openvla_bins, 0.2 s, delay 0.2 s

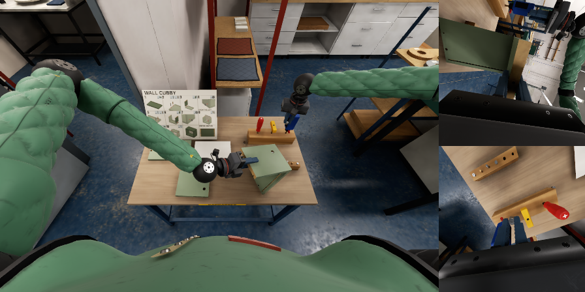R 344 -126 847, 0 57 82, -98 -17 12, 12. L 137 64 675, 90 -10 43, 28 -63 -73, 16. Base. Head 0 54. Camera 858, 0 -57 -82

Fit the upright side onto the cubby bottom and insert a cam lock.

128 128 128 128 128 128 0 108 141 133 135 145 115 0 128 128 128 128 128
